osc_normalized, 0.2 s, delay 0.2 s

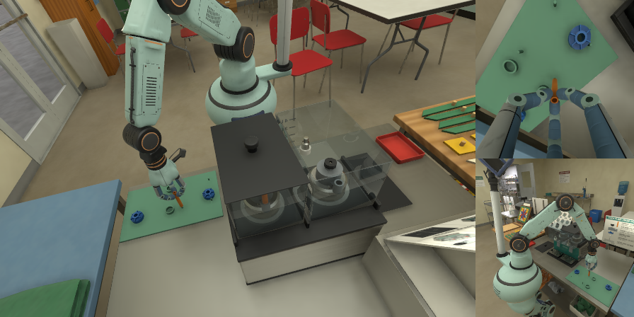R 347 -332 815, 0 0 -100, 98 20 0, 8, tips 0 -12 146, 10 6 146, -10 6 146. Base. Camera 868 -132 1418, -71 5 -70, 21 97 -15

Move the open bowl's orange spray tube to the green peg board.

[0.000, 0.000, -0.014, 0.000, 0.000, 0.000, 1.00, 0.000, 0.000, 0.000, 0.000, 0.000, 0.000, 0.000, 0.000, 0.000, 0.000, 0.000, 0.000]
